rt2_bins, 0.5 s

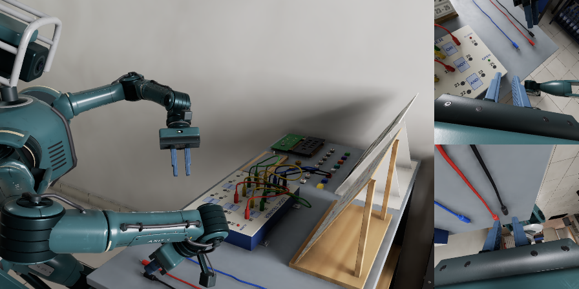R 347 -343 48, -48 49 -73, -71 -70 -1, 22. L 445 -82 143, -5 -64 -76, -100 9 -1, 22. Base. Camera 314 -1067 600, 21 91 -36, 97 -23 0

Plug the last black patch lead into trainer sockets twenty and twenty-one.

0 122 135 102 145 145 130 203 128 128 128 128 128 128 203 128 128 128
